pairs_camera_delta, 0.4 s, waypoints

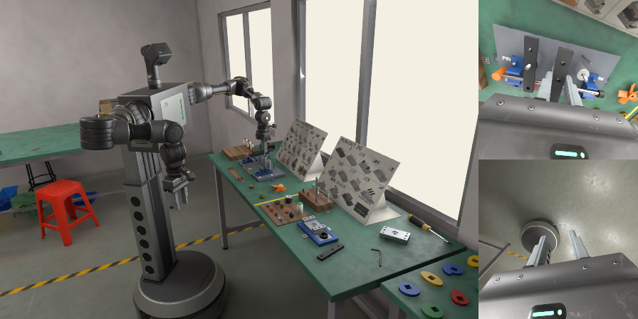R -222 168 1254, 7 93 36, -48 35 -81, 41. L 152 -58 2017, 7 93 36, 35 32 -88, 23. Base. Camera 810, -7 -93 -36

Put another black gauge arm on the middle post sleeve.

R: position x=+0 y=+0 z=+0 | L: position x=+2 y=+17 z=+7 grip=-23 | base forward=+0 left=+0 turn_left=+0.0
